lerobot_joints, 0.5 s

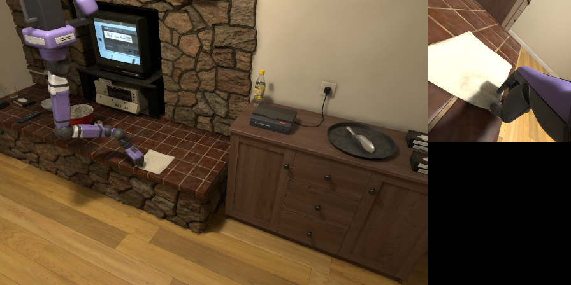R joints 25 -16 94 51 -47 16, 188 -259 19, 0 1 -100, 2 -100 -1, 10, tips 15 28 122, 15 69 123, 6 37 84, -8 30 74, -18 31 65. Torso joints 148. Base. Camera -970 -1345 1241, 75 35 -56, 45 -89 3
{"j1.pos": 25.2, "j2.pos": -16.2, "j3.pos": 94.4, "j4.pos": 51.4, "j5.pos": -47.4, "j6.pos": 15.9, "grip.pos": 11, "thumb_x.pos": 15.4, "thumb_y.pos": 27.7, "thumb_z.pos": 121.7, "index_x.pos": 15.3, "index_y.pos": 69.1, "index_z.pos": 122.7, "middle_x.pos": 6.1, "middle_y.pos": 36.5, "middle_z.pos": 83.8, "ring_x.pos": -8.1, "ring_y.pos": 29.8, "ring_z.pos": 73.6, "little_x.pos": -17.7, "little_y.pos": 31.2, "little_z.pos": 65.1, "t1.pos": 147.7, "forward.pos": 0.0, "left.pos": 0.0, "turn_left.pos": 0.0}

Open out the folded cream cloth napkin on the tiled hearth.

{"j1.pos": 25.4, "j2.pos": -16.2, "j3.pos": 94.6, "j4.pos": 51.5, "j5.pos": -47.5, "j6.pos": 15.6, "grip.pos": 18, "thumb_x.pos": 15.4, "thumb_y.pos": 22.7, "thumb_z.pos": 121.7, "index_x.pos": 15.3, "index_y.pos": 72.1, "index_z.pos": 122.7, "middle_x.pos": 6.1, "middle_y.pos": 36.5, "middle_z.pos": 86.7, "ring_x.pos": -9.2, "ring_y.pos": 31.4, "ring_z.pos": 78.2, "little_x.pos": -17.9, "little_y.pos": 32.8, "little_z.pos": 71.0, "t1.pos": 147.7, "forward.pos": 0.0, "left.pos": -0.2, "turn_left.pos": 0.0}
